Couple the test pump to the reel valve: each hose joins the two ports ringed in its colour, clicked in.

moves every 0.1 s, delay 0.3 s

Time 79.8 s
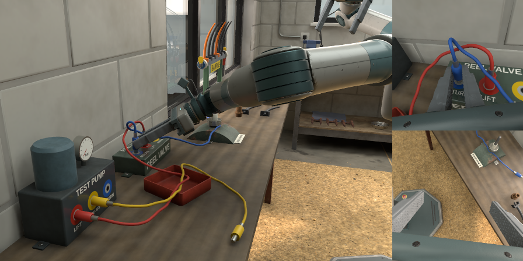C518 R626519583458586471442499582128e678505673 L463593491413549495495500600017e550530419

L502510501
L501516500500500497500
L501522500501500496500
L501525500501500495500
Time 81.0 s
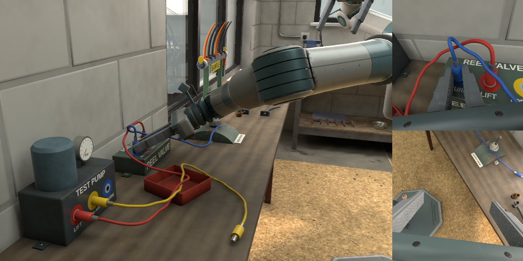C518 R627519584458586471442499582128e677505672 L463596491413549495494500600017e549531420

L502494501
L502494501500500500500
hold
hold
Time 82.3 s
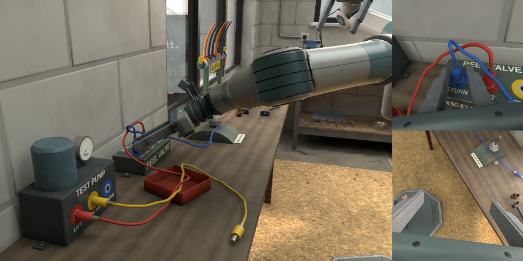C518 R626519584458586471442499582128e678505673 L463595491413549495495500600033e550531419

R503500500 L535473508498503497500
L537464514496505495500
L534458523494508492500
L532456532492511489500
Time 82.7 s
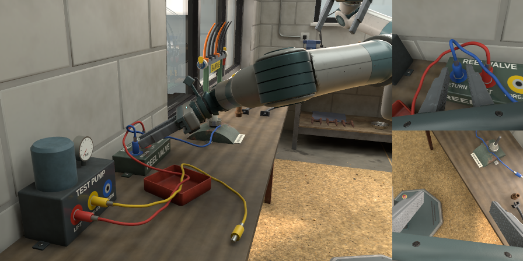C518 R626519584458586471442499582128e678505673 L470590492414550496496500600033e552530416

L530458543491514488500e486480520
L530464552491515488500e480474529
L530471559492516488500e476473539
L530478563492516488500
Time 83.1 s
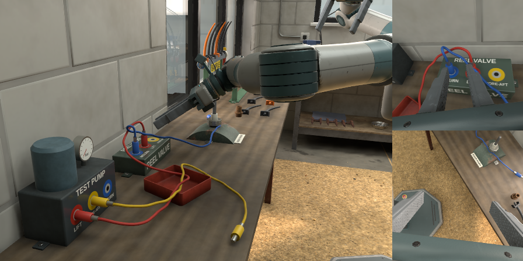C518 R626519583458586471442499582128e678505673 L480577501419559501507508599033e551526417

L529484566493516489500
L529489568493517489500
L528493569494518489500
L528497570495518490500e481481552
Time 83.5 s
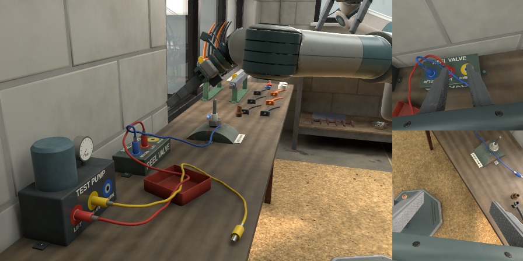C518 R626519584458586471442499582128e678505672 L489568520428569509526515595033e543517430

L528500570495519490503e483484553
L528503570496519491500e485487552
L527505570497519491500e487491552
L526508570498520492500e489495551
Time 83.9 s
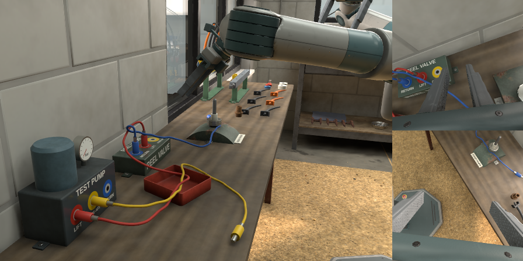C518 R626519584458586471442499582128e678505672 L497567542439578517546517587036e537510447

L526511570498520492500
L526513570499520493500
L525516569499520493503
L525519568500521494500
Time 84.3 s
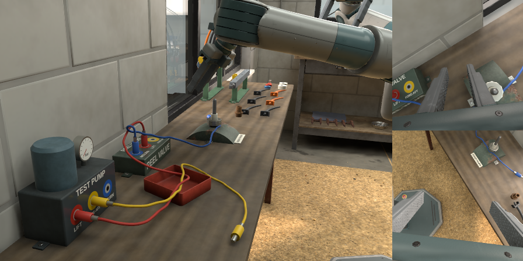C518 R626519584458586471442499582128e678505672 L505569565452584525565515575036e533506464

L524523567501521494500
L523527565502521495500e496520547
L521531560502521495500
L518535554503521496500
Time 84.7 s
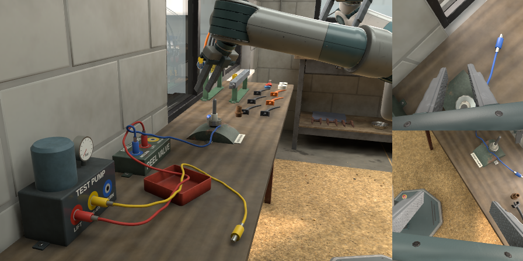C518 R626519584458586471442499582128e678505672 L513575587465587534581510558039e531508480

L516538545504520496503
L513538536505520496500
L510534527505517497500
L507527519504514498500
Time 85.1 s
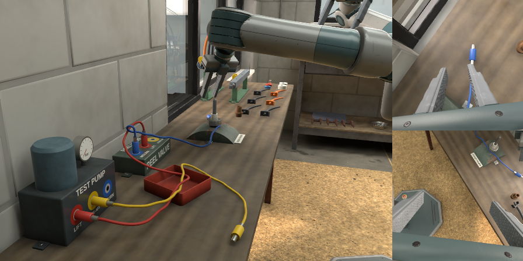C518 R626519584458586471442499582128e677504672 L518586605479588542592504538042e531514493

L505518512503509499500
hold
hold
hold
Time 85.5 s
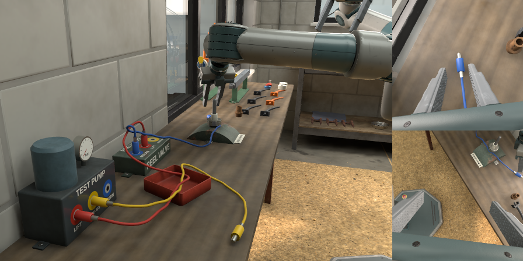C518 R626519584458586471442499582128e677504672 L520595613489587548598500522042e530523496

hold
L502505502500500500496
L501512505499499500489
L501521510
L500528513e502519519
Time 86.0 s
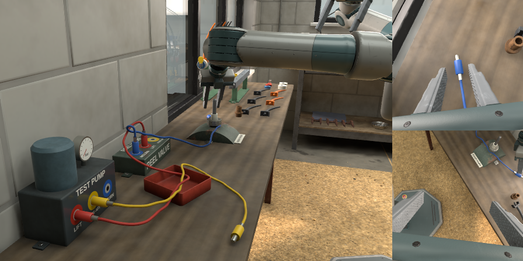C518 R626519584458586471442499582128e678505672 L521596613490586549598500520042e530524496

L500530512500499501500e502518518
L500527508500499501500e502517514
L502522504e502517509
L502515502
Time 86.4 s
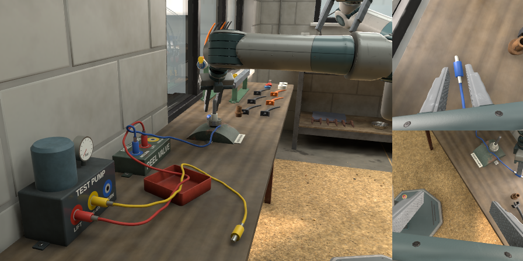C518 R626519584458586471442499582128e678504672 L520603617490587549598500521031e531527501

L501508501
hold
L502501500
L503500500500500500469
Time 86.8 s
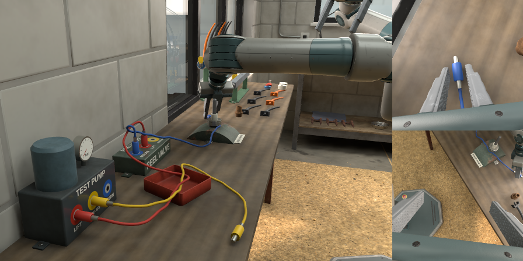C518 R626519584458586471442499582128e677504672 L520610618489587548598500522031e531530503

hold
hold
hold
L502499500
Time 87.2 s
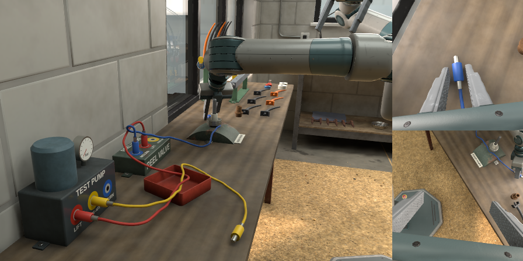C518 R626519584458586471442499582128e677504672 L520610618489587548598500522018e531530503

L502494500
L502486500
L502472500
L502461499
L502459499
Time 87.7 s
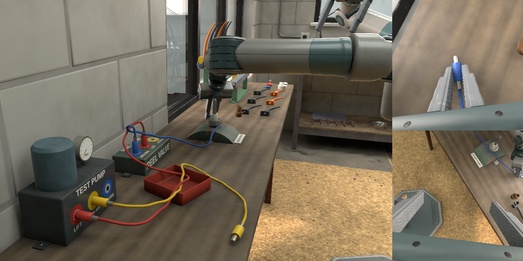C518 R626519584458586471442499582128e677504672 L520609618489587549598500522017e531530503

L502465499
L502477500
hold
hold
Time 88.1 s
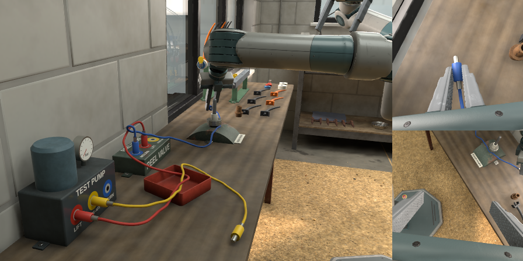C518 R627519584458586471442499582128e677504672 L520597618489587549598500522017e531524501

hold
hold
L506493497500499500500
L511485492499498500500
L519472484498496500500e500483491
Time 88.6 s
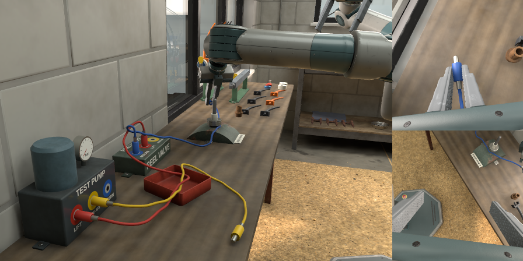C518 R626519584458586471442499582128e677505672 L520594618489587548598500522017e531522501

L526461477497494500500e501474487
L531453469497493500500
L532450462497492500500
L529451455496492499500
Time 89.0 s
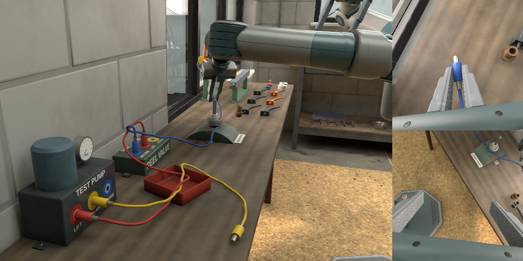C518 R626519584458586471442499582128e677504672 L524587614487587547597500525017e531517498

L525453448496491499500
L520457443496491499500
L516460438496491500500e504481452
L511465434497492500500e506485447
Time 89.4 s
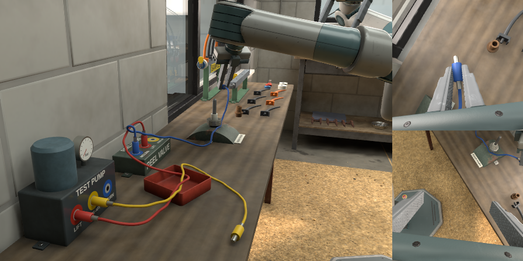C518 R626519584458586471442499582128e677505672 L533571601483589543594501534017e532506489

L507469431497492500500e508488443
L503474429497491500500
L501477428496491500500
L498480427496491500500
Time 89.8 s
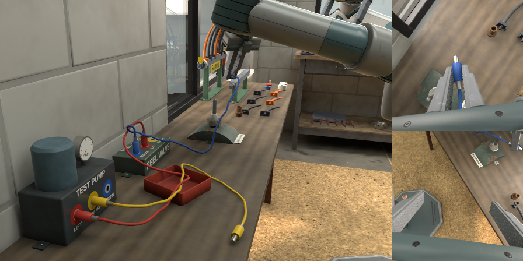C518 R626519584458586471442499582128e678505672 L537559581479590539590503543017e534499472

L495483426497491500500
L492487425497491500500
L490489424497491500500e520521435
L488492424497491500500e523523437
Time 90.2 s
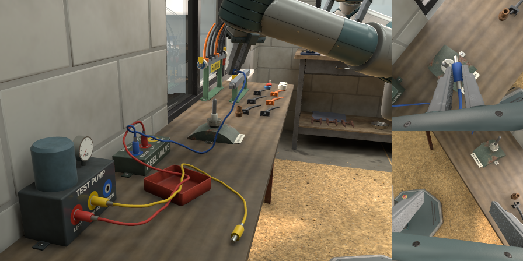C518 R626519584458586471442499582128e678505672 L536552557475591534586504551017e538499452

L486494425497491501500
L485497425497491501500
L483499426497491501500
L481501426498491501500
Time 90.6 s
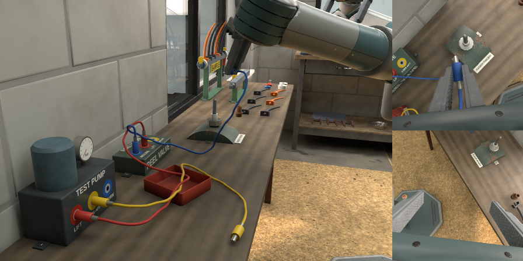C518 R626519583458586471442499582128e678505672 L531549533471591530580506559017e545505431

L479503426498491501500
L478506427498491501500
L476508427498491502500
L475511429498491502500
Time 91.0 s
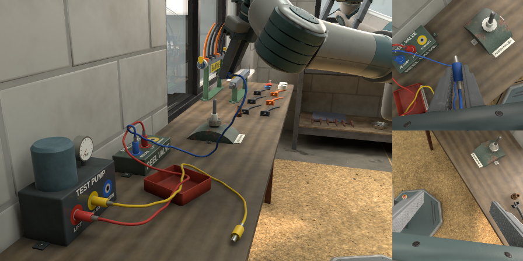C518 R626519584458586471442499582128e678505672 L525549510467591525574508567017e554516414

L474513430498491502500
L472515431498491502500e532533474
L471517432498491502500e530533477
L469520434498491503500
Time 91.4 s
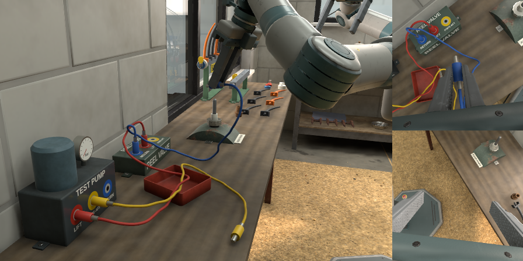C518 R626519583458586471442499582128e678505673 L516552487464591520567510573017e566529401

L468524436498491503500
L466527439498491503500
L465530441498491503500e521518489
L462534445499491503500
